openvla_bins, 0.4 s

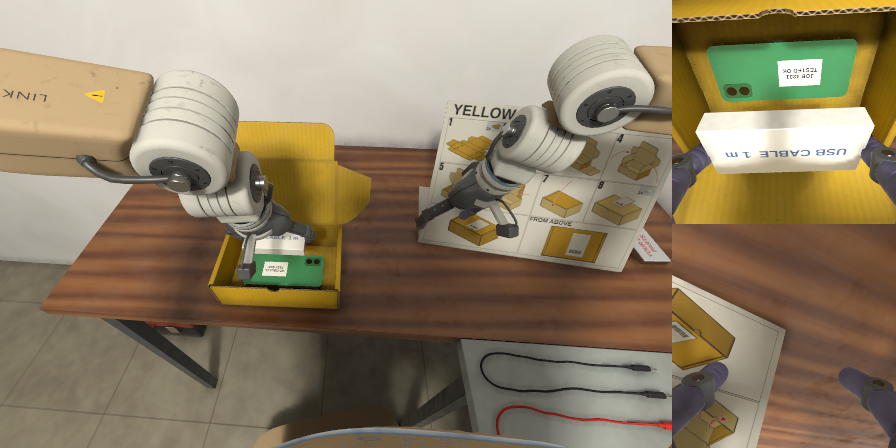R 208 -9 567, -16 39 91, -95 20 -25, 80, tips 0 -49 146, 0 48 146. L -108 22 528, 3 27 96, -100 -4 4, 103, tips 0 61 146, 0 -58 147. Base. Camera 1405, 0 -65 -76

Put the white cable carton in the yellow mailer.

128 128 128 128 128 128 161 128 128 128 128 128 128 129 146 150 128 128 128 177 128 128 128 128 128 128 128 128 128
